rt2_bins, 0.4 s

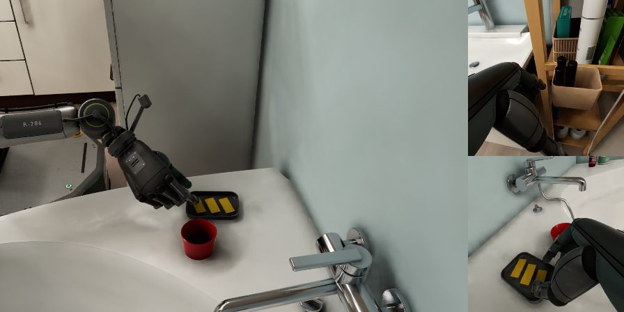R 528 -618 56, 67 11 -73, 16 -99 0, 21, tips 18 29 148, 18 83 149, 7 52 88, -12 48 79, -25 47 71. L 552 760 339, 42 22 -88, 46 -89 0, 114, tips 18 13 147, 25 -124 148, 5 -124 149, -15 -125 145, -33 -123 122. Camera 444 -1317 670, 20 78 -59, 98 -21 5

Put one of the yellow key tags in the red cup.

0 140 129 107 128 128 130 208 128 128 128 128 128 128 128 128 128 128 128 128 128 128 128 128 128 128 128 128 128 0 128 128 128 128 128 128 128 128 128 128 128 128 128 128 128
